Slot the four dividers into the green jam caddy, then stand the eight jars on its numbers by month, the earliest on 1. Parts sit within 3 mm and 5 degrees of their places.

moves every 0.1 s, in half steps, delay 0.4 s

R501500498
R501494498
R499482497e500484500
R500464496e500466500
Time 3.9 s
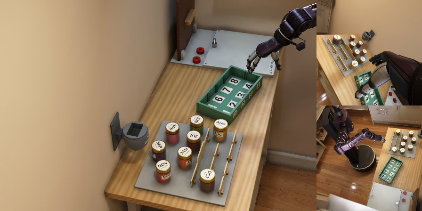C542 R577780605500600500400500493081t513490603i518589604m503590605r489590602l476588586e660743636

R500450496e500456500
R501448496e500456500
R501450498e502456501
R501454498e502458501
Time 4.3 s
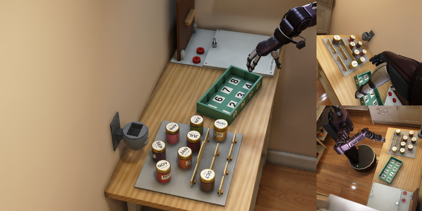C542 R577778605500600500400500493081t513490603i518589604m503590605r489590602l476588586e660742636

R501458498e499462502
R499458497e499460502
R499460497e499460502
R499472497e500468504
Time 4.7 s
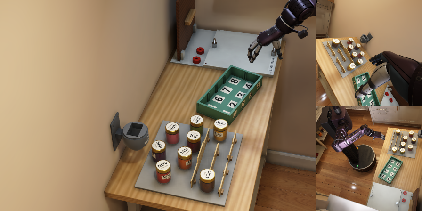C542 R577768605500600500400500493081t513490603i518589604m503590605r489590602l476588586e660732636

hold
hold
hold
hold
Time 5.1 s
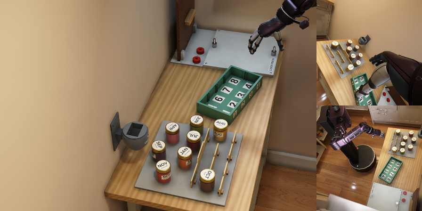C542 R577759605500600500400500493081t513490603i518589604m503590605r489590602l476588586e660723636

hold
B501501498
B507505489
B515511476
B524517461
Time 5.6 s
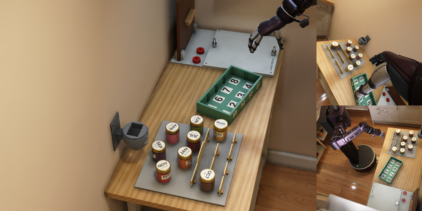C542 R577759605500600500400500493081t513490603i518589604m503590605r489590602l476588586e660721637

B533522449
B540527438
B544529431
B547531426
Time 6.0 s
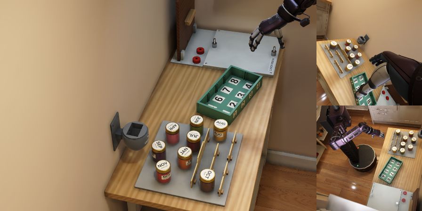C542 R578759607500600500400500497081t513490603i518589604m503590605r489590602l476588586e661721635

R500500500 B549531424
B547530427
B543528432
B538525440
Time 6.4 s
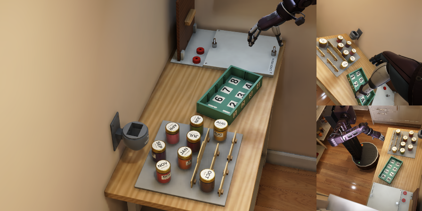C542 R577759613500600500401500514081t513490603i518589604m503590605r489590602l476588586e665721627

B532522449
B523516463
B514510477
B506504491
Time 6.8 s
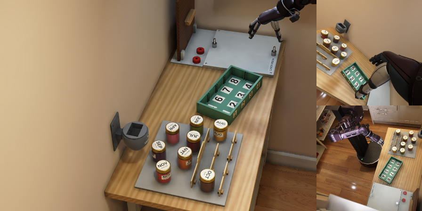C542 R579759622500600500406500535081t513490603i518589604m503590605r489590602l476588586e668722617

hold
hold
hold
hold
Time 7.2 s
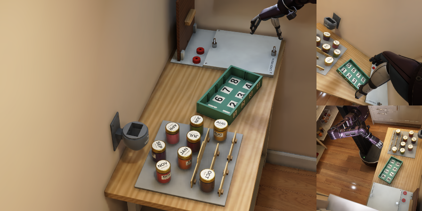C542 R580759626500600500411500546081t513490603i518589604m503590605r489590602l476588586e669722611

hold
hold
hold
hold
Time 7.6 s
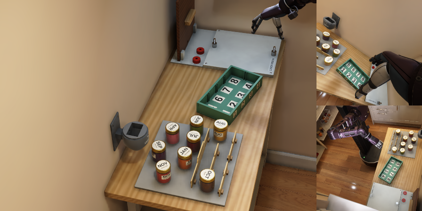C542 R581759627500600500411500546081t513490603i518589604m503590605r489590602l476588586e669721611

hold
hold
R499500497
R502506501500502500500
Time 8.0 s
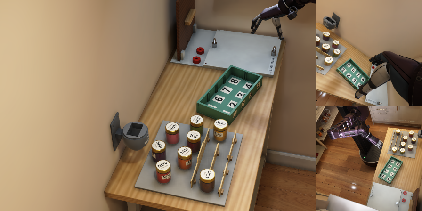C542 R581759627500600500411500546081t513490603i518589604m503590605r489590602l476588586e668721611

R506516507497506501500
R508526514496508500500
R511538517493510502500
R512550518493512502500e514540508
R511564515490514503500e513550510
R505574510489514502500e508556512
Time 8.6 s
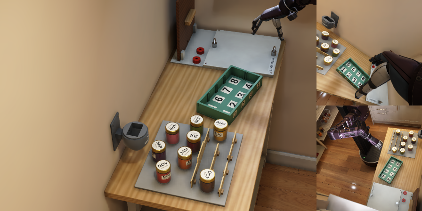C542 R582761628500600499412500548081t513490603i518589604m503590605r489590602l476588586e669723611

R497584503489512502500e503566514
R488592493489508502500e494572515
R476596478487506501500e483572517
R465600463487502501500
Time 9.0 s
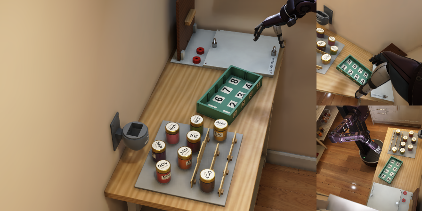C542 R584772631498600492417502556081t513490603i518589604m503590605r489590602l476588586e671731613

R453598450489498500500
R444594435492492499500e449572516
R435584423496488500500e438550515
R430574410499482502500e426536514
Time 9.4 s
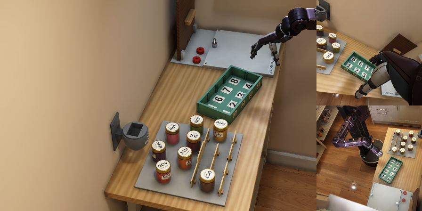C542 R581791629496598483420507560081t513490603i518589604m503590605r489590602l476588586e670745616

R431568400502478501500e421540510
R438556405504476500500e420528507
R443546405508474501500e421518506
R451536410510474502500e419504503
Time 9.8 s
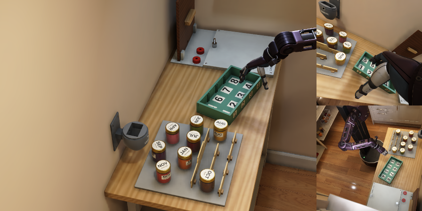C542 R570810616497598478416509554081t513490603i518589604m503590605r489590602l476588586e660760619

R461530418512474502500e425492501
R467524429514476501500e430488498
R475518439514476501500e439484498
R483516450514478501500e446480496
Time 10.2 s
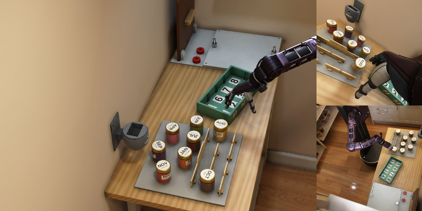C542 R557821597500598482408507539081t513490603i518589604m503590605r489590602l476588586e643766621

R487512461512482502500e455480495
R492508471510486502500e467484496
R495506479508488501500e475484497
R497504486506492500500e482488497
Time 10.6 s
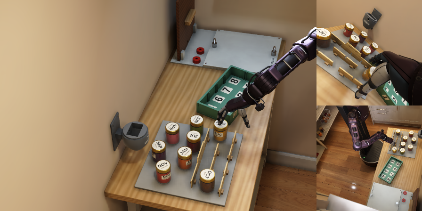C542 R550825584501600491403503523081t513490603i518589604m503590605r489590602l476588586e628764620

R499502491504496500500
hold
hold
hold
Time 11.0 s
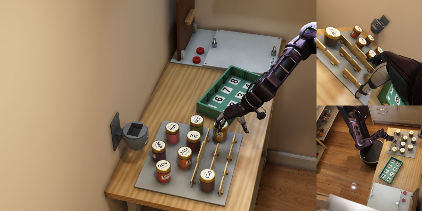C542 R549827579500600499401500514081t513490603i518589604m503590605r489590602l476588586e620761619

hold
hold
R500498496
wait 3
R503512497t500509501i500491501m500491500r500491500l500493504
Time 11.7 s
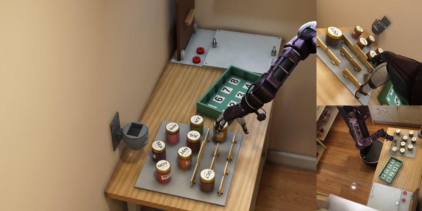C542 R549827578500600500401500513081t513490603i518589604m503590605r489590602l476588586e618760619

R505528498t500512501i500488501m500488500r500488500l500491504
R503542497t500513501i500487501m500488500r500489500l501491504
R501546496t500512500i500489500m500488500r500489500l501492503
R501540496501498503500t500512500i500489500m500488500r500488500l500485502
R501532498t500512500i500490500m500488500r500488500l500485501
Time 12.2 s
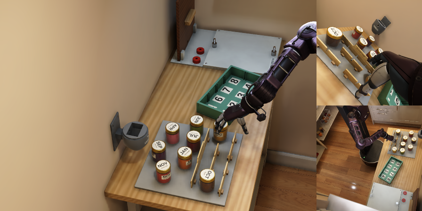C542 R549828578500600500401500513081t513492604i518587605m503588605r489588602l476586587e618760619

R501520498500500500500t500511500i500489500m500488500r500488500l500489500
R501510498t500510500i500488500m500488500r500488500l500490500
Rt500510500i500494500m500495500r500492500l500495500
Rt500503500i500494500m500494500r500494500l500495500
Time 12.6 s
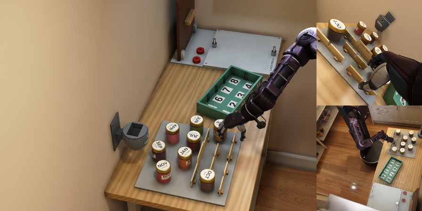C542 R549837578500600500401500512050t513508605i518570606m503571605r490572602l477573592e618766618

Rt500504500
R501500498t501508498i500493498m500496499
Rt500502500i500499500m500499500
R501508498i500501500
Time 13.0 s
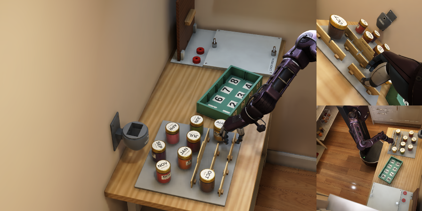C542 R549840578500600500401500512024t513521605i518557606m503558605r490558602l477558592e618768618

R501524498
R501532498t500504500i500495500m500495500r500494500l500494500e496516494
R500532500t500506500e494514493
R500524500i500494500m500494500r500494500l500494500e497508497
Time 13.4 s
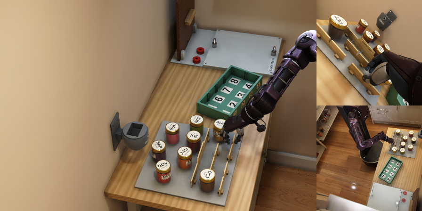C542 R549840578500600500401500512013t513527604i518552605m503554605r490555602l477556592e618768618

R501514498t500505500i500494500m500494500r500494500l500494500
R499506497t500505500i500494500m500494500r500494500l500494500
Rt500505500i500494500m500494500r500495500
Rt500504498i500497498m500500499r500495499l501495500
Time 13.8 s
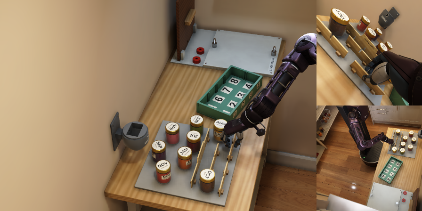C542 R549845578500600500401500512010t513528605i518550606m503551606r489550603l477552592e617771617

hold
R501498496
R501490496
R501480498
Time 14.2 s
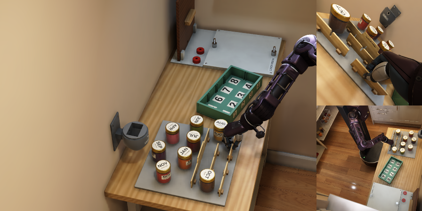C542 R549847578500600500401500512001t513531605i518546607m503544606r489544603l476545592e617771616

R501470498
R499466497
R501468498
R501476498
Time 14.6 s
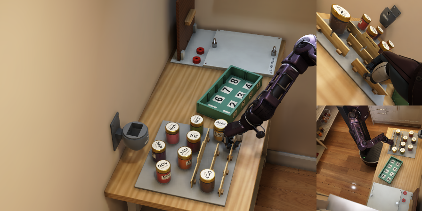C542 R550847578500600500401500512002t513532604i518546605m503545605r489541602l477542592e617771616

R501486498
hold
hold
R499498497
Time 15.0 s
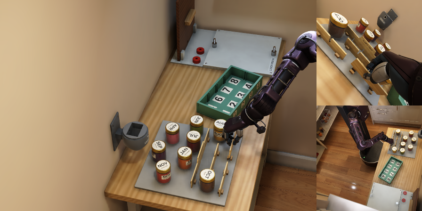C542 R549841578500600500401500512002t513532604i518546605m503545605r489541602l477541592e618768617

hold
hold
R501478498
R501452498
R501422498e509454510
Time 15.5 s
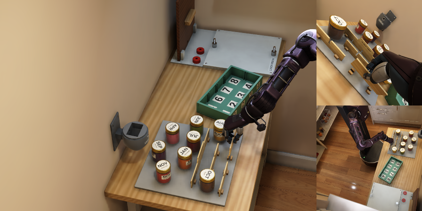C542 R549839578500600500401500512002t513532604i518546605m503545605r489541602l477541592e618767618

R501404496e509442510
R501396496e512440509
R501400496e512442507
R501426498
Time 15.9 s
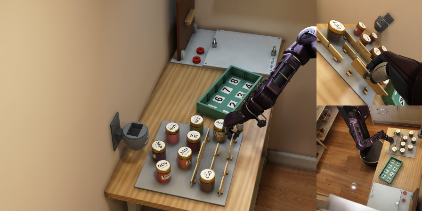C542 R549833578500600500401500512002t513532604i518546605m503545605r489541602l477541592e619765618

R501456498
R501482498
R499494497
hold
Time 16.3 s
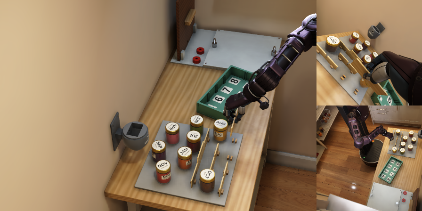C542 R550812578500600500401500512002t513532604i518546605m503545605r489541602l477541592e621753620

hold
hold
R501504498
R501514498e503514499
R501532498e502532501
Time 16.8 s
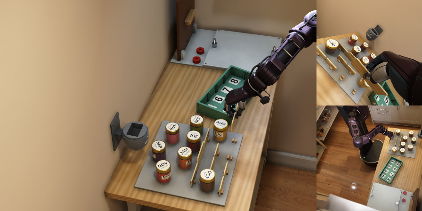C542 R550809578500600500401500512002t513532604i518546605m503545605r489541602l477541592e621750621

R499546497e500546500
R499552497e500550500
R501554498e500552500
R501548498e502548501
R501544498e502546501
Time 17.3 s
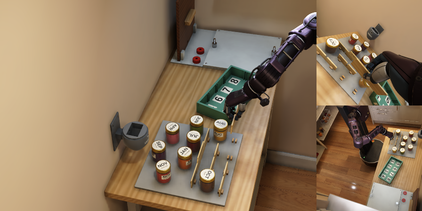C542 R550812578500600500401500512002t513532604i518546605m503545605r489541602l477541592e621753621

R501540496e502544501
R501528498e504536501
R499512497e504520500
Re502504501
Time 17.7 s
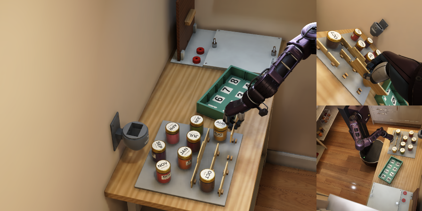C542 R550823578500600500401500512002t513532604i518546605m503545605r489541602l477541592e621763620

hold
R501500496
hold
hold
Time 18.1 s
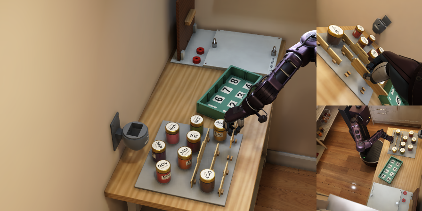C542 R550829578500600500401500512002t513532604i518546605m503545605r489541602l477541592e622770621

R502498511
R505496532
R509496559
R511494582
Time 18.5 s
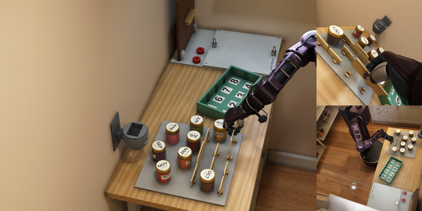C542 R550829578500600500401500512002t513532604i518546605m503545605r489541602l477541592e621770620

R514492598
R513490604
R514492598502504501500e551492501
R512492586502510501500
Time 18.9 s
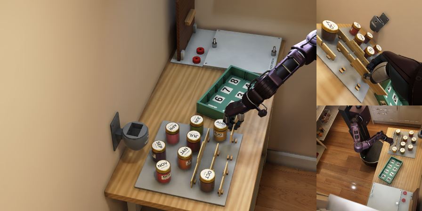C542 R551829587500600500401500512002t513532604i518546605m503545605r489541602l477541592e627770622

R510492575503520499500
R508494563501530498500
R507494554501536498500
R507496548501538496500
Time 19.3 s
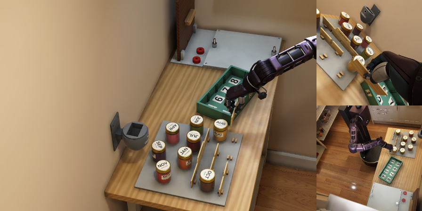C542 R554827607500600500401500514002t513532604i518546605m503545605r489541602l477541592e639769622

R506496545501538496500
R505496543501538498500
R505494543501538498500
R506494541501540498500
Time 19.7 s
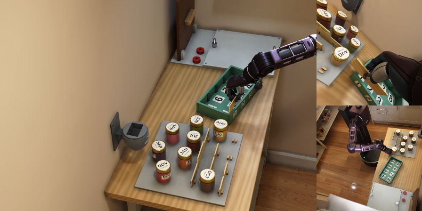C542 R556826621501600500406501534002t513532604i518546605m503545605r489541602l477541592e643768622

R504496540501538496500e483492500
R504496540501538496500e483490500
R504496538501538496500
R507496537501538498500
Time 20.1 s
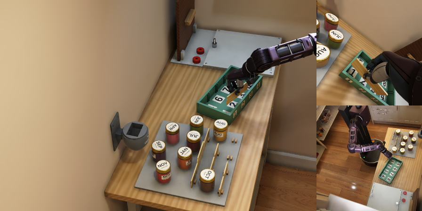C542 R557825630503600499419503558002t513532604i518546605m503545605r489541602l477541592e642768622

R506496539501538498500
R504494538501538498500
R504494538501538496500
R504496538501538496500
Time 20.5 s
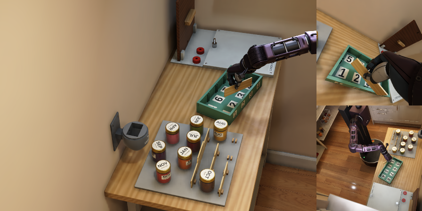C542 R558825638505600499438504578002t513532604i518546605m503545605r489541602l477541592e638767622

R504496538501538498500e469488497
R504496538501538498500e470482495
R506496539501538498500e468482494
R506498539501538496500e464488493
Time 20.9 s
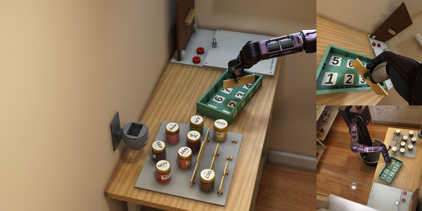C542 R559824647506600497461505592002t513532604i518546605m503545605r489541602l477541592e634767622

R507498542501538496500e462492492
R507500543501538496500e457494490
R507502543501538498500e451498489
R506504545501538498500e446500485
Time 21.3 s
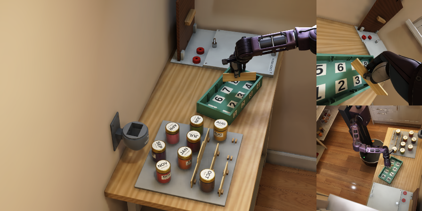C542 R560823655507600495487506599002t513532604i518546605m503545605r489541602l477541592e628764621

R506514545501538496500e443520482
R506522545501538496500e431534478
R507532533501532498500
R504536519503522499500
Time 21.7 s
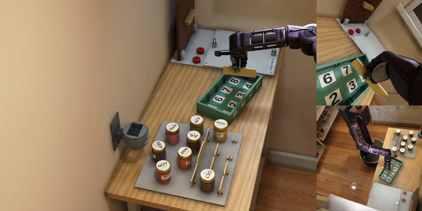C542 R562824665507600493515506599002t513532604i518546605m503545605r489541602l477541592e619763619

R502532505
R503518499502504501500
R503506497
hold
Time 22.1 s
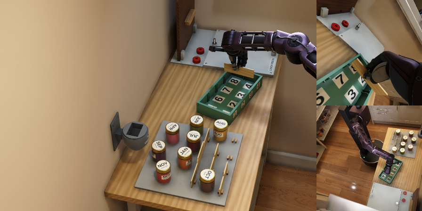C542 R563829673507599492538505592002t513532604i518546605m503545605r489541602l477541592e606768615

hold
hold
hold
hold
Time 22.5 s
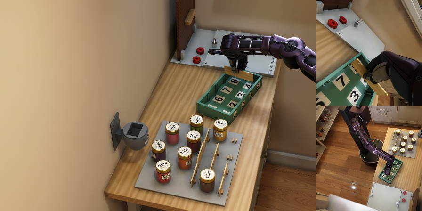C542 R563833673507599492541505591002t513532604i518546605m503545605r489541602l477541592e603772614

R501496496
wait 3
R503504497498500499500
R505510498
R503514497499498497500
R501514498
R496508499
R496504500
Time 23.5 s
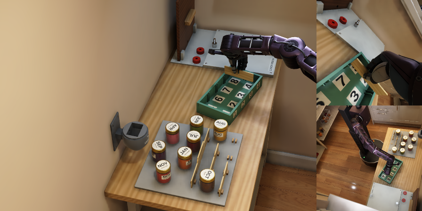C542 R563833673507599492541505591002t513532604i518546605m503545605r489541602l477541592e603772614

R500504500504500506500
R504506495508502514500
R507506494508500512500
R507506494504500506500
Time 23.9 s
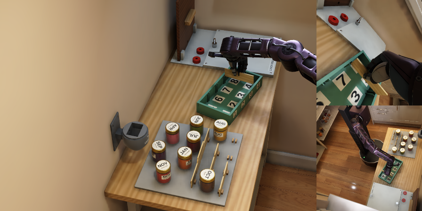C542 R563836673508599491540505591002t513532604i518546605m503545605r489541602l477541592e602774613

R501502496
hold
hold
hold
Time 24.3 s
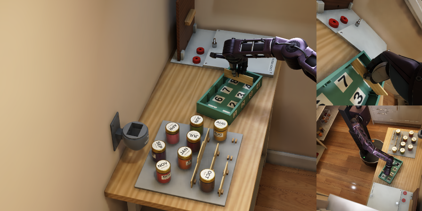C542 R563838673502600495540504592002t513532604i518546605m503545605r489541602l477541592e606773615

R501504498
R499510497
R499518497
R501524496
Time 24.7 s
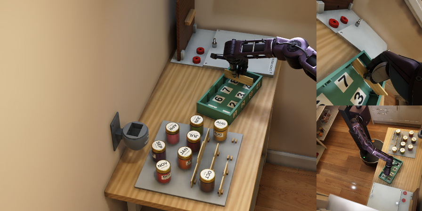C542 R563838673502600495540504592002t513532604i518546605m503545605r489541602l477541592e607773615

R503526497
R501526496
R501520498
R501516498
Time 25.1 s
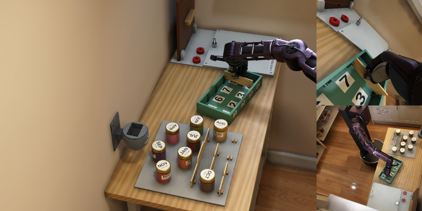C542 R563841673502600495540504592002t513532604i518546605m503545605r489541602l477541592e606775615

R501510498
R501506496
R501504496
hold
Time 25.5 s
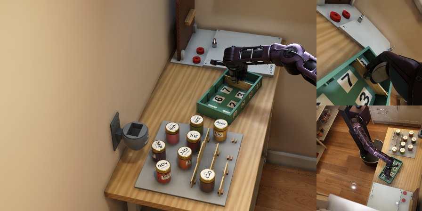C542 R563847673502600495540504592002t513532604i518546605m503545605r489541602l477541592e605779614

hold
hold
R501498496t500502500
R501494498t500501500i500499500
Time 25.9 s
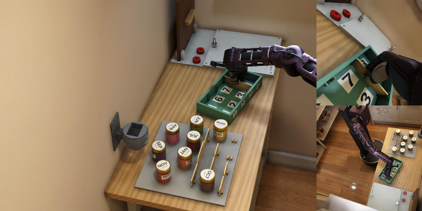C542 R563848673502600495540504592001t513532604i518546605m503545605r489541602l477541592e604780614

R501476498t500499500i500501500m500501500r500501500l500501500
R500456494500498500500t500497500i500503500m500504500r500504500l500503500
R498438473500492500500t500495500i500505500m500506500r500506500l500505500e535446520
R494436448500482500500t500495500i500507500m500507500r500508500l500513500
R488450420499472502500r500508500l500512500
